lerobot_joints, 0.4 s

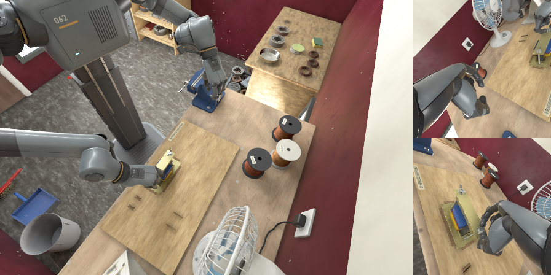R joints 60 72 -84 111 70 -29 11, 566 -165 103, 0 -1 -100, 66 75 -1, 1, tips 15 34 107, 25 60 109, 6 44 71, -13 40 63. L joints 12 50 -16 135 39 -85 32, 506 208 230, 0 0 -100, -97 26 0, 9, tips 17 -28 108, 26 -65 109, 6 -43 74, -13 -40 67. Torso joints 788. Camera 840 -207 790, -32 40 -86, 72 69 5
{"right_j1.pos": 60.5, "right_j2.pos": 71.6, "right_j3.pos": -83.5, "right_j4.pos": 111.0, "right_j5.pos": 70.4, "right_j6.pos": -29.0, "right_j7.pos": 10.7, "right_grip.pos": 1, "right_thumb_x.pos": 14.9, "right_thumb_y.pos": 33.9, "right_thumb_z.pos": 107.5, "right_index_x.pos": 25.1, "right_index_y.pos": 60.0, "right_index_z.pos": 109.1, "right_middle_x.pos": 5.6, "right_middle_y.pos": 43.7, "right_middle_z.pos": 71.4, "right_ring_x.pos": -13.2, "right_ring_y.pos": 40.3, "right_ring_z.pos": 63.2, "left_j1.pos": 12.2, "left_j2.pos": 50.3, "left_j3.pos": -15.8, "left_j4.pos": 134.9, "left_j5.pos": 39.3, "left_j6.pos": -84.6, "left_j7.pos": 32.4, "left_grip.pos": 10, "left_thumb_x.pos": 17.4, "left_thumb_y.pos": -28.2, "left_thumb_z.pos": 108.0, "left_index_x.pos": 25.6, "left_index_y.pos": -64.8, "left_index_z.pos": 108.9, "left_middle_x.pos": 5.6, "left_middle_y.pos": -43.3, "left_middle_z.pos": 74.3, "left_ring_x.pos": -13.1, "left_ring_y.pos": -40.0, "left_ring_z.pos": 66.8, "t1.pos": 788.3}

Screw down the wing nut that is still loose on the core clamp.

{"right_j1.pos": 46.1, "right_j2.pos": 69.1, "right_j3.pos": -72.3, "right_j4.pos": 115.6, "right_j5.pos": 36.0, "right_j6.pos": -43.9, "right_j7.pos": 55.5, "right_grip.pos": 0, "right_thumb_x.pos": 17.2, "right_thumb_y.pos": 34.3, "right_thumb_z.pos": 107.3, "right_index_x.pos": 25.1, "right_index_y.pos": 58.7, "right_index_z.pos": 108.9, "right_middle_x.pos": 5.6, "right_middle_y.pos": 43.7, "right_middle_z.pos": 71.9, "right_ring_x.pos": -13.3, "right_ring_y.pos": 40.3, "right_ring_z.pos": 63.6, "left_j1.pos": 12.4, "left_j2.pos": 50.3, "left_j3.pos": -15.9, "left_j4.pos": 134.9, "left_j5.pos": 39.3, "left_j6.pos": -84.7, "left_j7.pos": 32.5, "left_grip.pos": 10, "left_thumb_x.pos": 17.3, "left_thumb_y.pos": -28.3, "left_thumb_z.pos": 108.0, "left_index_x.pos": 24.9, "left_index_y.pos": -64.1, "left_index_z.pos": 108.9, "left_middle_x.pos": 5.6, "left_middle_y.pos": -43.3, "left_middle_z.pos": 74.4, "left_ring_x.pos": -13.2, "left_ring_y.pos": -40.0, "left_ring_z.pos": 66.2, "t1.pos": 787.7}
